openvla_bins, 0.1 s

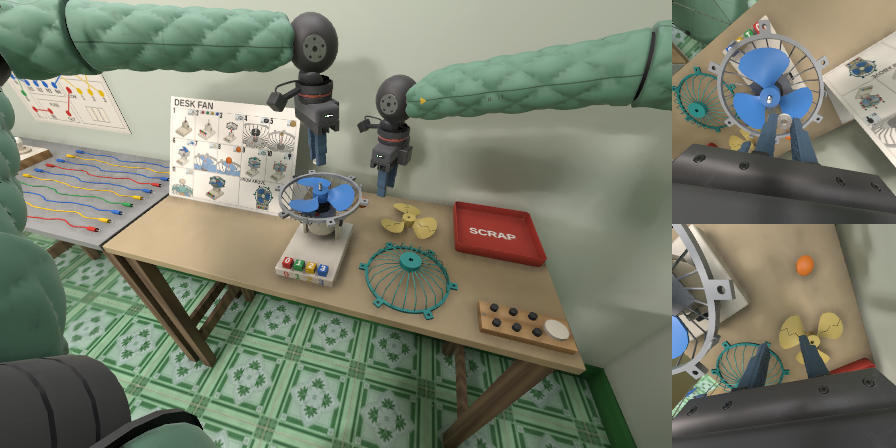R 126 -93 687, 1 76 65, 54 -54 64, 42. L -40 -148 601, 0 75 66, -48 -58 66, 19. Camera 510, 0 -76 -65

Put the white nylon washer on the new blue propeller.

120 124 149 128 118 119 97 128 134 126 128 128 128 0
